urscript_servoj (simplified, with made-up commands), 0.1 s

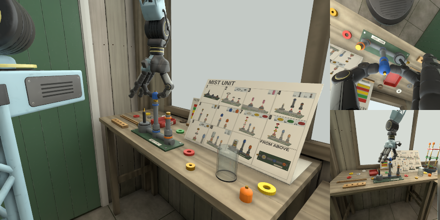R joints 52 27 30 128 -19 32 -86, 502 -201 194, -1 6 -100, 21 97 6, 22, tips 0 -25 157, 30 107 171, 0 20 159, -30 100 175. Torso joints 544. Camera -216 -461 312, 93 28 -23, 28 -96 -1
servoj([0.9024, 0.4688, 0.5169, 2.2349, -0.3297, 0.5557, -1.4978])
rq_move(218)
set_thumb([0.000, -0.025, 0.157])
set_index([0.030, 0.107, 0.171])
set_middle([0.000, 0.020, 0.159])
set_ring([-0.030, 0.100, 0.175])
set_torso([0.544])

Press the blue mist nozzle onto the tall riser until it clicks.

servoj([0.8942, 0.4772, 0.5087, 2.2379, -0.3385, 0.5437, -1.4901])
rq_move(243)
set_thumb([0.000, -0.015, 0.152])
set_middle([0.000, 0.002, 0.150])
set_ring([-0.030, 0.100, 0.174])
